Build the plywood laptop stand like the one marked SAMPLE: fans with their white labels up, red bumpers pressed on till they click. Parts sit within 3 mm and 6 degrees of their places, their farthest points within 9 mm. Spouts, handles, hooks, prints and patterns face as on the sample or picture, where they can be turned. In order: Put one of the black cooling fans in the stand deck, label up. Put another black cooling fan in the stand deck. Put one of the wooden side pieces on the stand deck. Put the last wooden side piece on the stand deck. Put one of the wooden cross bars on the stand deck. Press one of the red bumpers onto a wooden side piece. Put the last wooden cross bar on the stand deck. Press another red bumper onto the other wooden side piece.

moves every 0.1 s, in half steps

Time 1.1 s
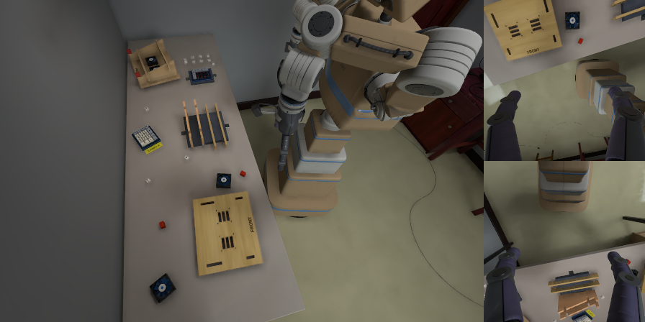C558 R551644440500600500498500400126t500426646i500574647e566564493 L530627342500600500501500600126t500575646i500426647e585557335

R503498502 L503496502
hold
L501494494501496503500
L501490482503492507500
L502486466506486510500
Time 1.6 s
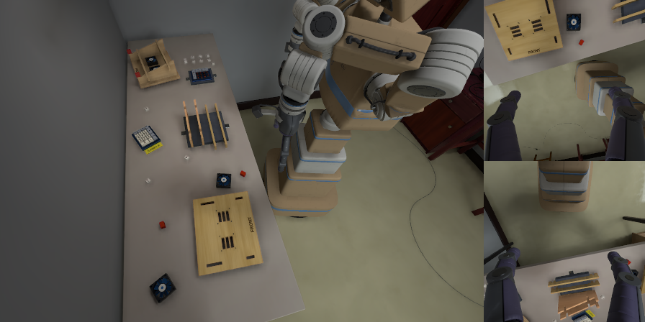C558 R551644440500600500498500400126t500426646i500574647e566564493 L530626340498600501498499600126t500575646i500426647e586557334

L504482451505480515500
L505480438508474518500e541508466
L509480426511470521500e550512460
L512484417514466523500e556522452
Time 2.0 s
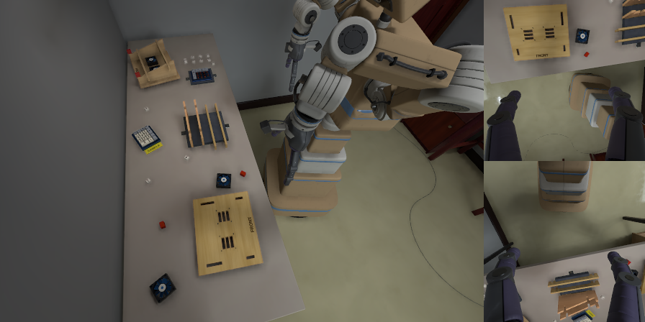C558 R552644440500600500498500400126t500426646i500574647e566564493 L530623327486599506482491598126t500575646i500426647e595559327

L515492409518464525500e559534444
L516504403521460527500e564546440
L517518405524458526500e561558441
L515536411528458524500e556574440
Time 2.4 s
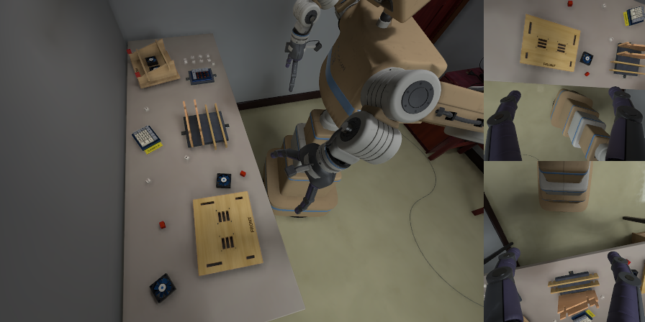C558 R552644440500600500498500400126t500426646i500574647e566564494 L532624308466593515459471587126t500575646i500426647e609568314

L509554422532460524500e547590440
L497570438536464521500e534600446
L482588459540466519500e519612453
L462598486539472516500e496616463
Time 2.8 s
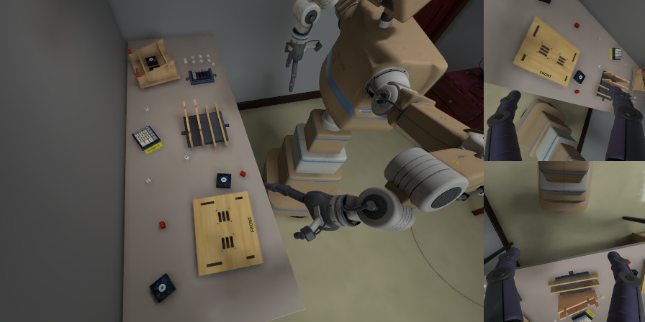C558 R552644440500600500498500400126t500426646i500574647e565564494 L531638294447581526446444563126t500575646i500426647e616588303

L439602517538478514500e474620473
L419600547538486511500e449616484
L403594577534492506500e432606497
L396582601526498499500e411588512
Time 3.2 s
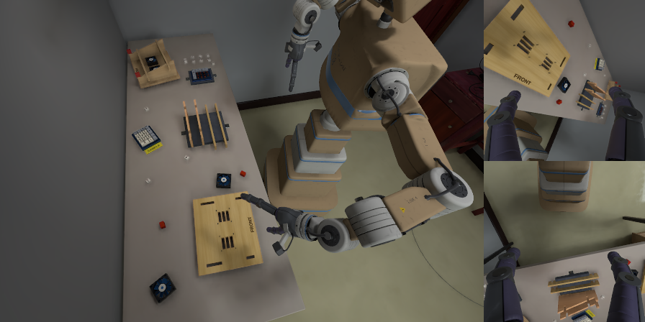C558 R551644440500600500498500400126t500426646i500574647e565564494 L515658302438568540445426539126t500575646i500426647e608611300

L391572624517504494500e392570524
R502498504 L393554637506510490500e380542538
L404538638494512487500e379516547
L413516634483514490500e384494554
